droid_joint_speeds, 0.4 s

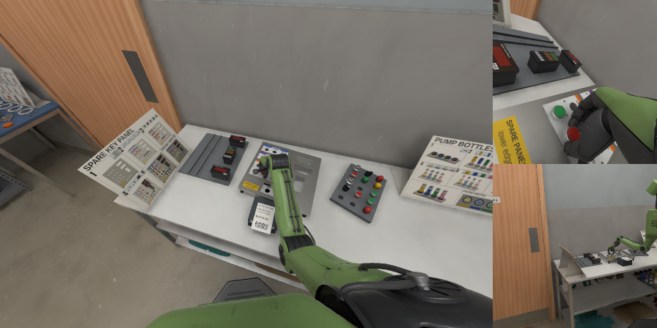R joints 21 -1 88 -72 -2, 600 -144 77, 0 0 -100, 100 3 0, 22, tips 15 29 124, 23 66 125, 7 66 125, -10 43 56. Torso joints 830. Base. Camera 127 -8 721, 64 -7 -76, -10 -99 0

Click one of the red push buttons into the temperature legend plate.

[0.00, 0.00, 0.01, -0.01, 0.00, 0.71, 0.000, -0.032, 0.006, 0.002, 0.018, 0.002, 0.000, 0.020, 0.004, 0.000, 0.000, 0.000, 0.000, 0.000, 0.000, 0.000]
